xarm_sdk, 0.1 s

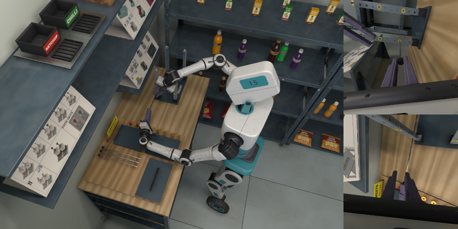R 658 27 222, 49 11 -86, -84 -19 -51, 22. L 666 114 115, 41 -91 -5, -25 -6 -97, 17. Base. Camera -24 976 1727, 28 -47 -83, -87 -50 -1
right.set_servo_cartesian([658.0, 27.3, 222.0, -149.6, -0.1, -77.4])
right.set_gripper_position(146)
left.set_servo_cartesian([666.2, 114.4, 114.8, -93.0, -14.9, -154.9])
left.set_gripper_position(111)
base.move(0.0, 0.0, 0.0)

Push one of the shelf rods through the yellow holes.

right.set_servo_cartesian([657.1, 26.9, 228.7, -149.8, -0.1, -77.3])
left.set_servo_cartesian([676.1, 72.0, 115.3, -93.0, -14.8, -154.9])
left.set_gripper_position(0)
